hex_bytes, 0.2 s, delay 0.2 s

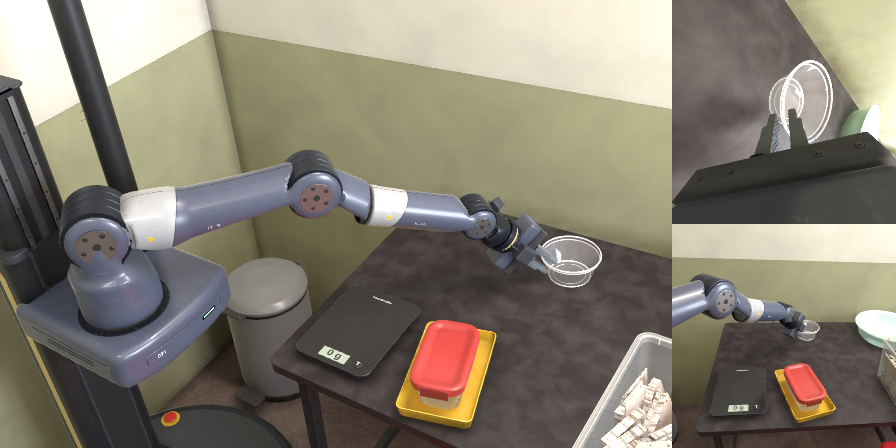R 322 1023 1239, 68 72 17, 70 -70 17, 16. Camera 1069, -6 58 81, 99 11 0

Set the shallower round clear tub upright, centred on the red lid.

800800800800800800FFE
